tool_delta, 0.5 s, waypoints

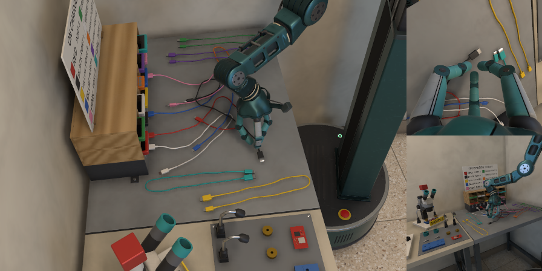R 85 1009 776, 4 94 -33, -80 -16 -58, 13, tips 0 -15 152, 14 8 152, -12 7 152. Base. Camera 1058, -5 78 62, 100 6 0

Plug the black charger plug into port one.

R500499500500500500509t500500500i512507501m500500500 B500500500
